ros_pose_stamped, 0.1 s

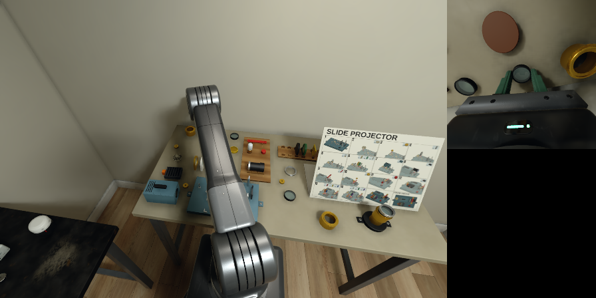R 759 239 17, -1 -1 -100, 15 99 -1, 40. Base. Camera -86 16 751, 70 12 -70, 17 -99 0
pose: {position: {x: 0.7588, y: 0.2392, z: 0.0165}, orientation: {x: -0.078, y: -0.997, z: 0.007, w: 0.002}}
gripper: {position: 0.0402}
base: {forward: 0.0000, left: 0.0000, turn_left: 0.000}

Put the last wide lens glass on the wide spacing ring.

pose: {position: {x: 0.7587, y: 0.2391, z: 0.0165}, orientation: {x: -0.078, y: -0.997, z: 0.006, w: -0.001}}
gripper: {position: 0.0014}
base: {forward: 0.0001, left: -0.0001, turn_left: 0.000}
